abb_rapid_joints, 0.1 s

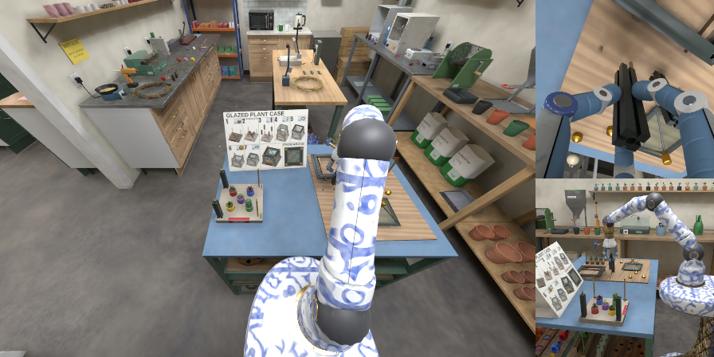R joints 4 35 -18 85 9 61 66, 556 -156 1026, -1 -5 -100, 2 -100 5, 16, tips 0 -12 146, 15 8 146, -16 8 146. Torso joints 583. Base. Head 0 49. Camera 18 150 1605, 66 0 -75, 0 -100 0
MoveAbsJ [3.8,34.9,-18.1,85.3,8.6,60.9,66.1], vmax, fine, tool0;
g_MoveTo 15.6;
Set_thumb [0.0,-12.4,146.0];
Set_index [15.2,7.9,146.3];
Set_middle [-15.8,8.2,146.0];
Set_torso [582.7];
Set_base [0.0,0.0,0.0];
Set_head [0.0,48.7];

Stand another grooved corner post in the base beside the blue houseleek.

MoveAbsJ [-1.2,31.9,-18.2,86.0,7.6,63.4,71.3], vmax, fine, tool0;
g_MoveTo 1.0;
Set_thumb [0.0,-5.2,142.4];
Set_index [2.2,2.0,139.8];
Set_middle [-3.3,2.7,139.5];
Set_base [-0.1,0.0,0.0];
Set_head [-0.1,48.7];
